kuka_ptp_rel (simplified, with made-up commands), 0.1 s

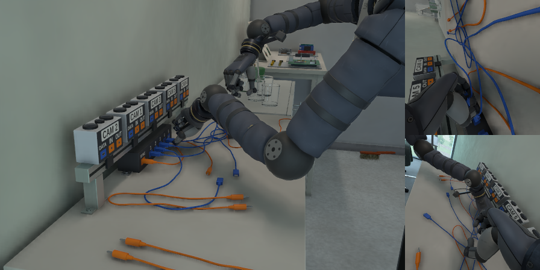R joints 82 76 -97 124 97 -42 -12, 396 -210 136, -13 11 -98, 57 82 2, 16, tips 17 25 106, 17 69 108, 7 44 74, -10 40 66, -22 39 59. L joints 31 3 -51 85 13 -53 -51, 578 -81 16, 72 15 -68, -6 99 15, 0, tips 20 -37 104, 20 -52 105, 7 -45 63, -10 -43 56, -22 -42 51. Torso joints 725. Base. Camera 237 956 397, 23 -92 -31, -97 -24 1

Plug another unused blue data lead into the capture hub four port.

R: GRIP(15.8)
